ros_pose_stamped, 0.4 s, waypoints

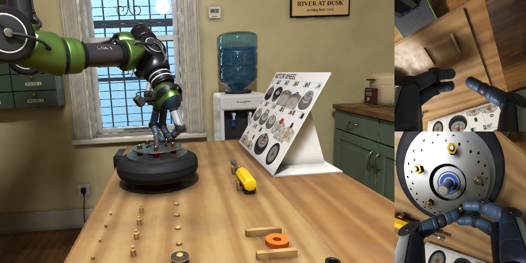R 474 25 106, 0 0 -100, -56 83 0, 0, tips 0 -8 126, 12 12 131, -12 0 127. L 444 360 168, 0 0 -100, 49 87 0, 16, tips 0 17 129, 12 -16 131, -12 -16 131. Base. Camera 486 -800 284, 7 98 -18, 100 -8 -4
right_pose: {position: {x: 0.4743, y: 0.0246, z: 0.1060}, orientation: {x: -0.295, y: 0.956, z: -0.001, w: 0.001}}
right_gripper: {position: 0.0000}
right_thumb: {thumb_x: 0.0000, thumb_y: -0.0083, thumb_z: 0.1261}
right_index: {index_x: 0.0115, index_y: 0.0123, index_z: 0.1309}
right_middle: {middle_x: -0.0115, middle_y: 0.0003, middle_z: 0.1267}
left_pose: {position: {x: 0.4441, y: 0.3598, z: 0.1684}, orientation: {x: -0.256, y: -0.967, z: 0.001, w: 0.000}}
left_gripper: {position: 0.0159}
left_thumb: {thumb_x: 0.0000, thumb_y: 0.0172, thumb_z: 0.1292}
left_index: {index_x: 0.0115, index_y: -0.0158, index_z: 0.1306}
left_middle: {middle_x: -0.0115, middle_y: -0.0160, middle_z: 0.1309}
base: {forward: 0.0000, left: 0.0000, turn_left: 0.000}

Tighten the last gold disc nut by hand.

right_pose: {position: {x: 0.4743, y: 0.0251, z: 0.1083}, orientation: {x: -0.295, y: 0.956, z: -0.001, w: 0.000}}
right_gripper: {position: 0.0119}
right_thumb: {thumb_x: 0.0000, thumb_y: -0.0149, thumb_z: 0.1288}
right_index: {index_x: 0.0115, index_y: 0.0153, index_z: 0.1309}
right_middle: {middle_x: -0.0115, middle_y: 0.0133, middle_z: 0.1297}
left_pose: {position: {x: 0.4440, y: 0.3598, z: 0.1685}, orientation: {x: -0.256, y: -0.967, z: 0.001, w: 0.000}}
left_gripper: {position: 0.0162}
left_index: {index_x: 0.0115, index_y: -0.0162, index_z: 0.1310}
left_middle: {middle_x: -0.0115, middle_y: -0.0154, middle_z: 0.1309}
base: {forward: -0.0001, left: 0.0000, turn_left: 0.000}
